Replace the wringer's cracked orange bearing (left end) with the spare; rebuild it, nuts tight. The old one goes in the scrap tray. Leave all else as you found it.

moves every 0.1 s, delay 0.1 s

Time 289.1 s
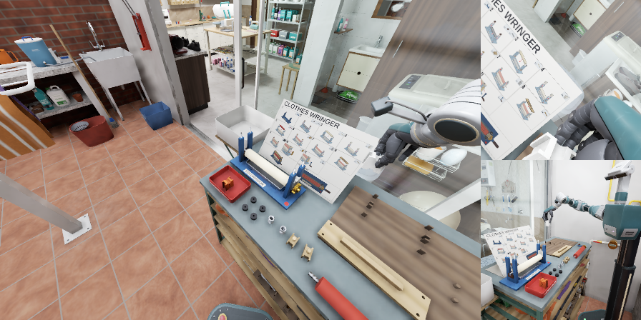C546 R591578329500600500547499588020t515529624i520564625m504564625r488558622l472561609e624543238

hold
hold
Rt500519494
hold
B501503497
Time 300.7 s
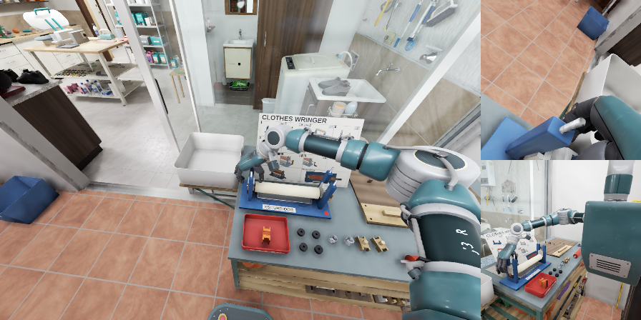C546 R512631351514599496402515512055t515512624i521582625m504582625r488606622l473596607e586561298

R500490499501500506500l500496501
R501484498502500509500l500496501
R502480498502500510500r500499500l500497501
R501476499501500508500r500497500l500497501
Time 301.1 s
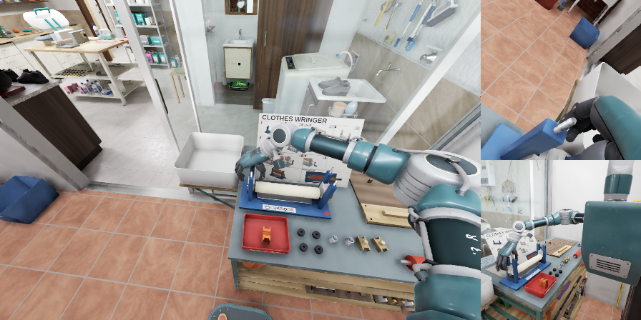C546 R512625351504600498401504512055t515512624i521582625m504582625r488606622l473591608e591562295

R499472499500500505500r500496500l500496501e505492497
R498464499r500496500e503484499
R498455499r500496500l500497500e502478500
R500453498500501500500r500496500l500497500e503477498
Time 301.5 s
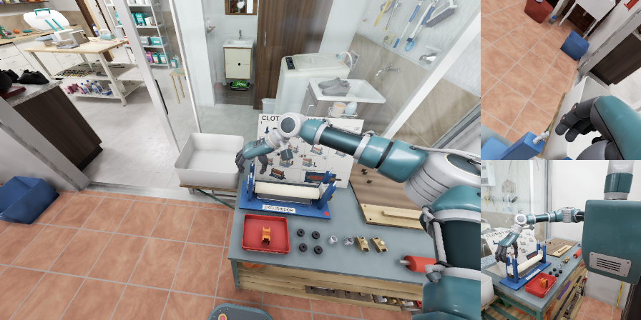C546 R512611351499600498401499512055t515512624i521582625m504582625r488601622l473587609e593556294

R501458498500503500500r500495500
R510471495500505501500r500495500
R523483489500508502500r500495500
R537492483500511503500r500496500
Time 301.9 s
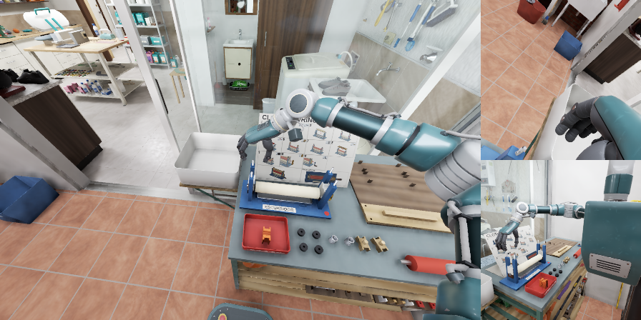C546 R516598349497600499402498519055t515512624i521582625m504582625r488595622l473584609e599550289

R546497479501513503500r500496500e539501458
R551499477501513503500r500496500e539500451
R551500476501513503500r500495500
R551500476501513503500r500495500
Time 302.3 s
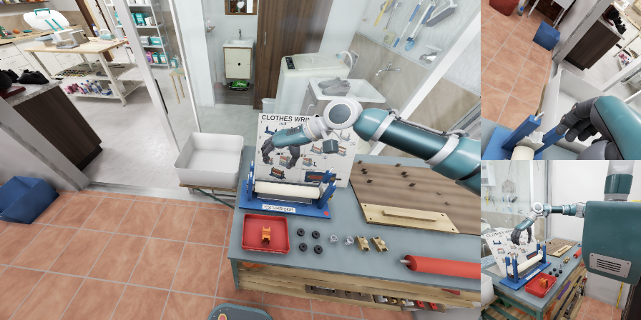C546 R536597340492600501407492537055t515512624i521582625m504582625r488590622l473584609e614550270

R551500477501513502500r500495500
R552500477501513502500r500496500
R551500476501513502500r500496500
R551500476502513502500r500497500
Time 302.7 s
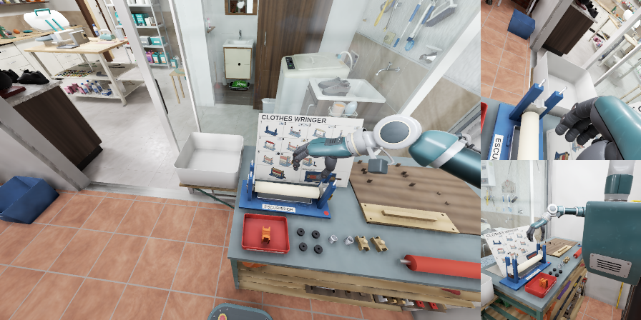C546 R558597331489599505417488554055t515512624i521582625m504582625r488585622l473584609e623553247

R551500476502513502500
R551500476502513502500
R551499476502513502500
R551502476502513502500
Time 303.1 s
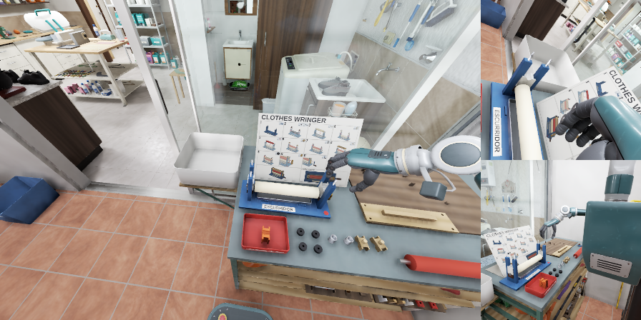C546 R579597322487599511429483568055t515512624i521582625m504582625r488583622l473584609e625554224

R551504477502513502500
R551508477502513502500
R550512477503513501500
R548517477503514501500
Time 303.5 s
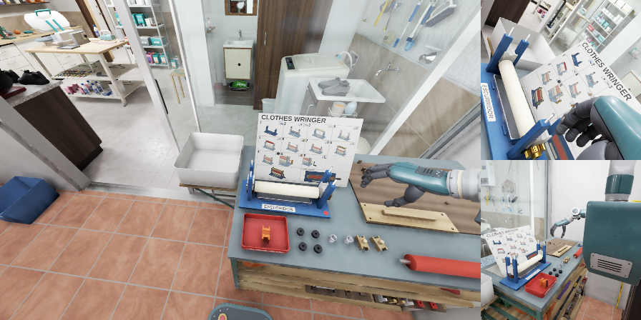C546 R601601313486598517443478579055t515512624i521582625m504582625r488583622l473584609e623554206

R547520478503514501500
R547523478503513501500
R546524478503513501500
R546524478503513501500
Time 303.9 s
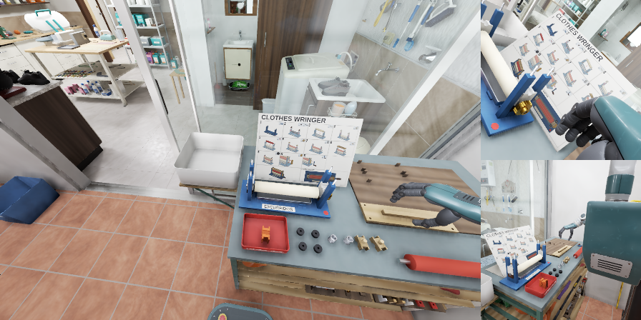C546 R621610304488596524460473588055t515512624i521582625m504582625r488583622l473584609e619553196

R546524479503513501500
R546524479503513500500
R545524478503513500500
R545524478503513500500e494526491
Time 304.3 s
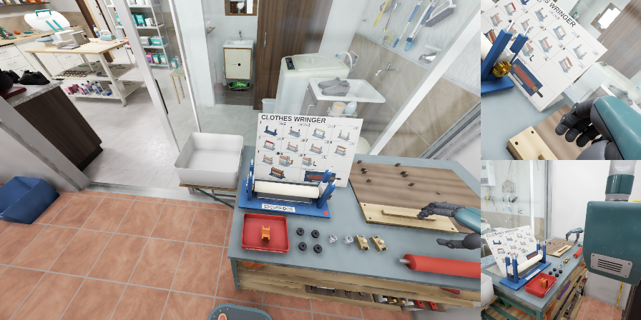C546 R640620296492595530477469592055t515512624i521582625m504582625r488583622l473584609e617556191

R545524478503514500500e496529495
R546523479503514500500e497527499
R546523478503513499500e497526501
R544522479503513499500e495533502
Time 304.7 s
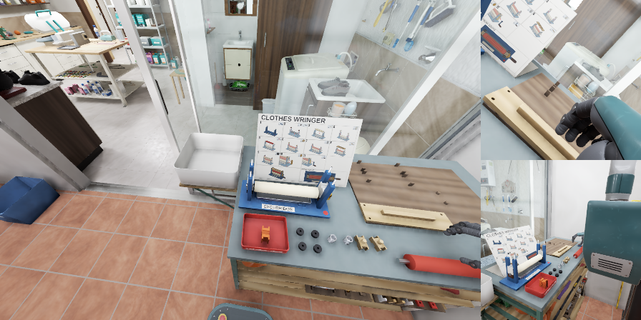C546 R660630287497593535495464593055t515512624i521582625m504582625r488583622l473584609e615567189

R541521480503512499500e494537505
R533517484502510499500e494534507
R523512488502507499500e496527508
R512507493501505500500e497517506
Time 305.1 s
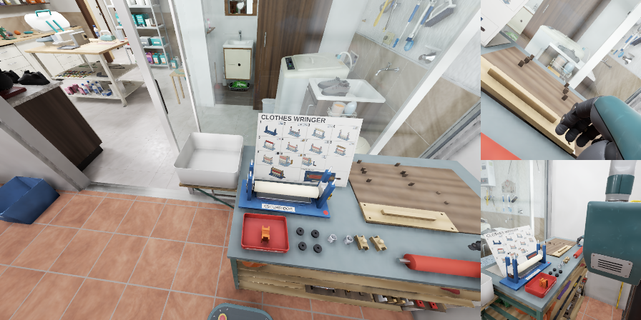C546 R674638281503592539508461592055t515512624i521582625m504582625r488583622l473584609e612580191

R504503497
hold
hold
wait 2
R498498501
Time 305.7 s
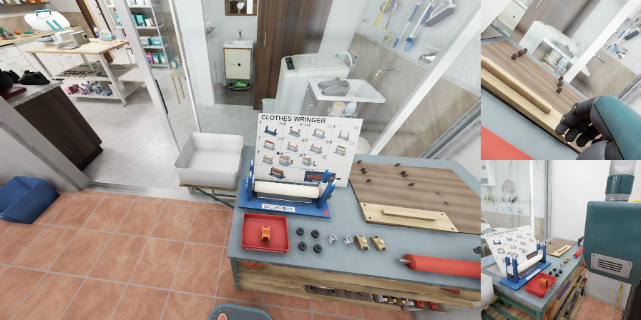C546 R676639280503592539510461591055t515512624i521582625m504582625r488583622l473584609e612582191

hold
hold
hold
R499505499500500499500e499510505
R500512498e496518507
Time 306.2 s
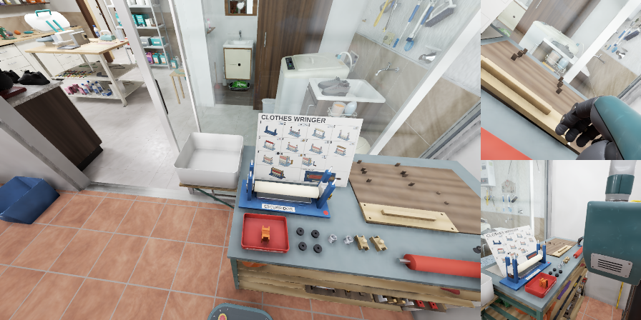C546 R676639281504592539510461591055t515512624i521582625m504582625r488583622l473584609e612583192

R500521498e494525511
R499525499e494526513
R498522500e494522512
R498515500e496515510
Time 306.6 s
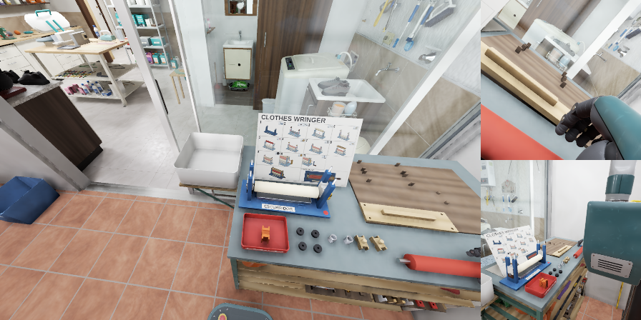C546 R676648280504592539510461591055t515512624i521582625m504582625r488583622l473584609e609592195

hold
hold
R499499499
hold
Rt500502500i500497500m500498500r500497500l500497500
